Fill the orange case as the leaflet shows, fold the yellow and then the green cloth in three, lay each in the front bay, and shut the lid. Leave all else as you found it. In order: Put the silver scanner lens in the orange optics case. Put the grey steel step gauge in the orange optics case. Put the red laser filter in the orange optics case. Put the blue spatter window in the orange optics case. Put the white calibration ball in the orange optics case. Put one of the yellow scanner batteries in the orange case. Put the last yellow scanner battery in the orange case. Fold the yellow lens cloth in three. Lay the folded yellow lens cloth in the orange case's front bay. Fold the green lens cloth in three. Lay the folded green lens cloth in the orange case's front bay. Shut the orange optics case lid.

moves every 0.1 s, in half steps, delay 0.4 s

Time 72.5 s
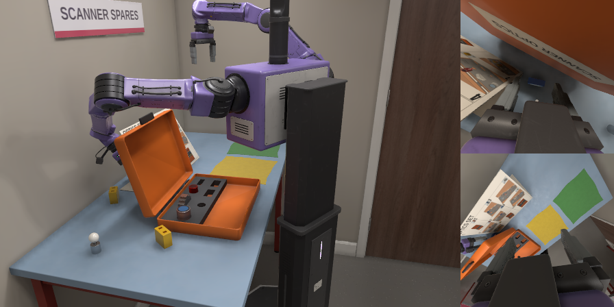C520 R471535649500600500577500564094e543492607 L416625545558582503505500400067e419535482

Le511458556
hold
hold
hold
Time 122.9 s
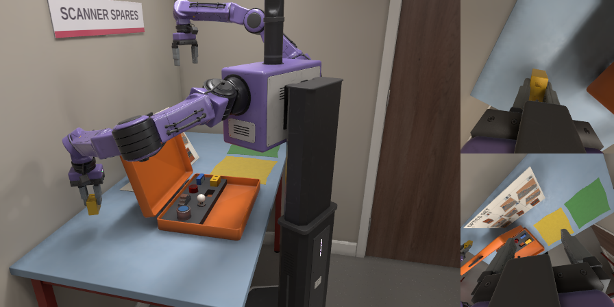C520 R453535638500600500568500573094e529492605 L386628493498599513599500517029e448554432

L503498493
hold
hold
hold
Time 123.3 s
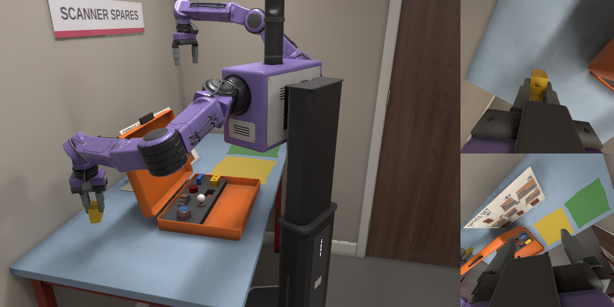C520 R453535638500600500568500573094e529492605 L393626480497599514599500515029e462559425

hold
B499500500
B491500502
B476500506
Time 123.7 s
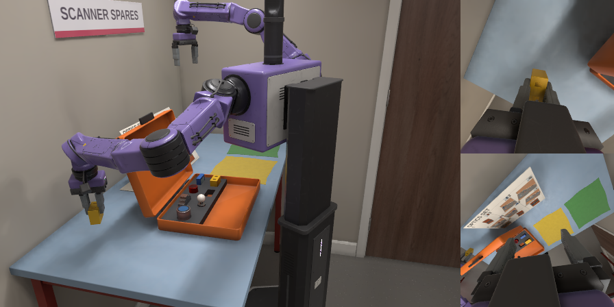C520 R453535638500600500568500573094e529492605 L393626479498599514599500515029e463559425

B460500505
L510494491501500503500 B451501502
B450501503
B457501504
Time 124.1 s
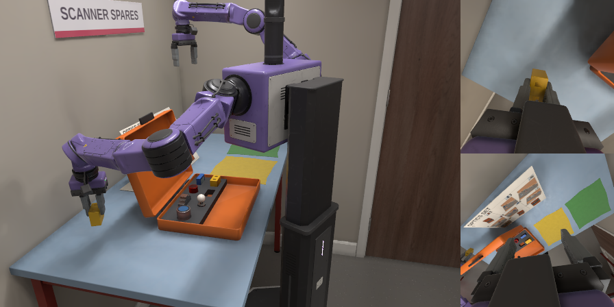C520 R451536636500600500567500574094e529492604 L395627475498599513599499517029e465559423

B471501502
B487501499
hold
hold
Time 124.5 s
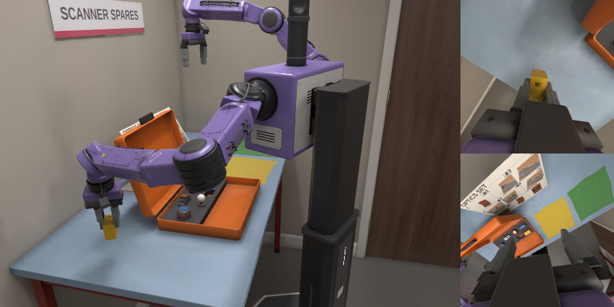C520 R466534617500600501565500576094e541492591 L414626456497599514598501520029e483559408

hold
hold
hold
hold
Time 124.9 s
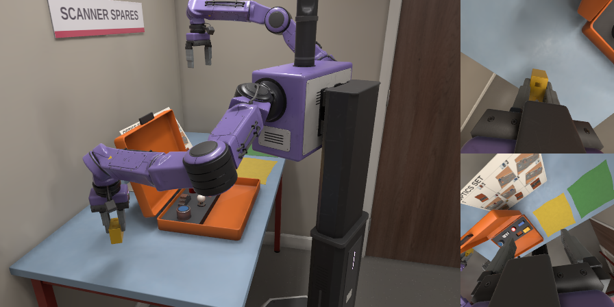C520 R469535615500600500565500576094e547492586 L417626454497599514598500519029e489559402

hold
hold
hold
hold
